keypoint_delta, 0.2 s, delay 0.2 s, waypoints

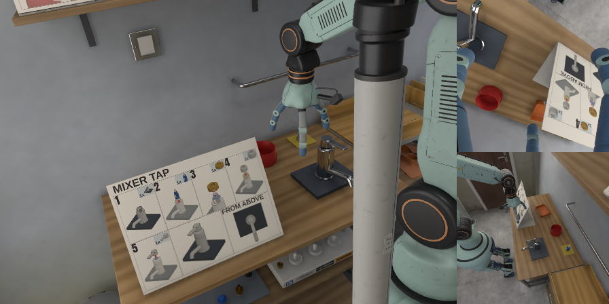R 139 474 756, 0 100 0, -91 0 -41, 142, tips 0 -82 147, 71 41 147, -71 41 147. Base. Camera 777, -6 56 83, 99 11 0

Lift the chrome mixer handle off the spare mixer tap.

R498500499501500500501500500 B501492500
